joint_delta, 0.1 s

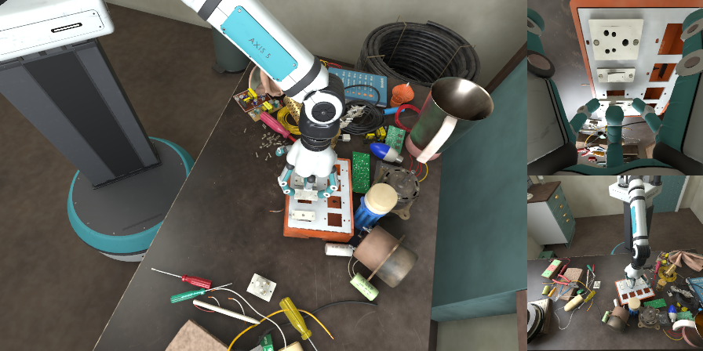R joints -47 72 56 -15 49 52, 579 484 82, 18 -8 -98, 98 9 18, 101, tips 0 -118 127, 111 -37 129, 23 28 148, 12 -17 93, -32 -10 147. Torso joints 774. Camera 821 240 723, -43 23 -87, 43 90 2

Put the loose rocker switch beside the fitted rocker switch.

R501513490496494507497t500500500i500500500m496497499r500500500l505503498
